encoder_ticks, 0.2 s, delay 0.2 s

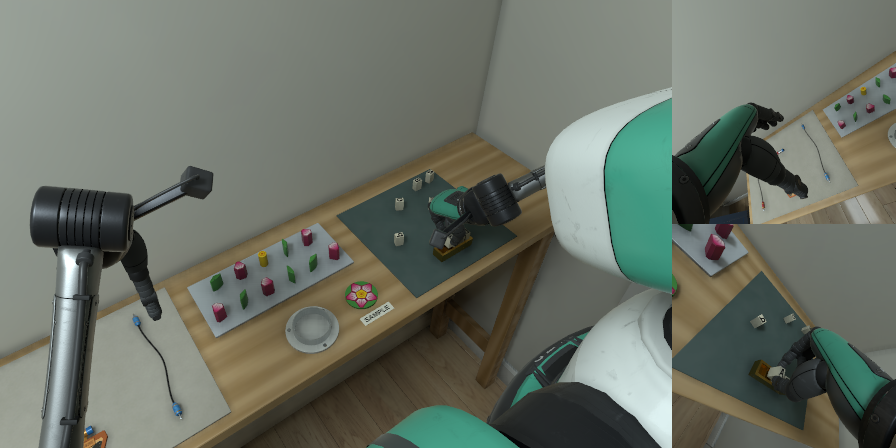R joints 98 59 -124 121 31 -67 83, 449 -243 51, 0 -24 -97, 100 -5 1, 4, tips 15 32 124, 16 58 125, 6 45 63, -10 43 56, -22 42 50. L joints 44 54 -15 118 54 -98 31, 482 290 289, 0 0 -100, -100 0 0, 96, tips 15 12 123, 21 -106 124, 4 -106 125, -13 -107 122, -28 -104 102. Torso joints 330. Base. Camera 20 293 763, 59 -38 -71, -57 -82 -4
3159,2716,632,3430,2406,1289,2993,4,15,32,124,16,58,125,6,45,63,-10,43,56,-22,42,50,2544,2663,1878,3386,2659,930,2400,96,15,12,123,21,-106,124,4,-106,125,-13,-107,122,-28,-104,102,330,0,0,2048

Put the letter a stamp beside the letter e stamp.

3141,2708,630,3419,2388,1295,3006,0,17,45,120,18,46,121,6,45,63,-10,43,56,-22,42,50,2544,2663,1878,3386,2659,930,2400,96,15,12,123,21,-106,124,4,-106,125,-13,-107,122,-28,-104,102,330,0,0,2048
